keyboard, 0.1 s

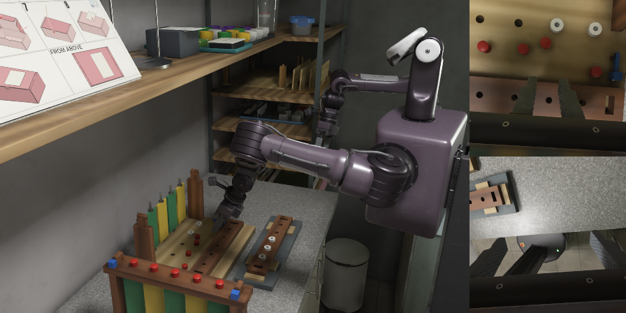R 329 596 1538, -20 96 -21, 43 28 86, 110. L -59 745 1247, -42 89 15, 35 1 94, 28. Base. Camera 828, 0 37 93, 100 0 0

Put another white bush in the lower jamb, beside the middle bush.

L> a20 f2 w10 i1 j1
